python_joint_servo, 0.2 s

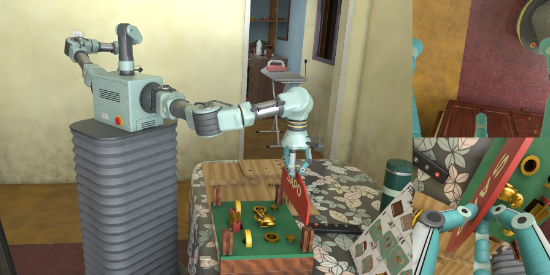R joints 88 114 -76 77 -136 124 -38, 125 -756 265, 2 -3 -100, -74 67 -3, 1, tips 0 -13 146, 6 5 145, -5 4 146. L joints -5 115 5 103 -97 102 -107, 361 501 338, 0 0 -100, 0 -100 0, 142, tips 0 82 147, 71 -41 147, -71 -41 147. Torso joints 369. Base. Camera -886 -1298 737, 70 65 -30, 68 -73 1
right.servo_j([1.532, 1.989, -1.324, 1.352, -2.375, 2.173, -0.660])
right.gripper.move(0.001)
right.move_thumb(0.000, -0.013, 0.146)
right.move_index(0.006, 0.005, 0.145)
right.move_middle(-0.005, 0.004, 0.146)
left.servo_j([-0.083, 2.015, 0.094, 1.803, -1.688, 1.775, -1.869])
left.gripper.move(0.142)
left.move_thumb(0.000, 0.082, 0.147)
left.move_index(0.071, -0.041, 0.147)
left.move_middle(-0.071, -0.041, 0.147)
torso.move(0.369)
base.move(0.000, 0.000, 0.000)

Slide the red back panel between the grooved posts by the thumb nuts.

right.servo_j([1.542, 1.991, -1.339, 1.357, -2.371, 2.163, -0.652])
right.gripper.move(0.018)
right.move_thumb(0.000, 0.009, 0.134)
right.move_index(-0.017, -0.010, 0.127)
right.move_middle(0.019, -0.011, 0.125)
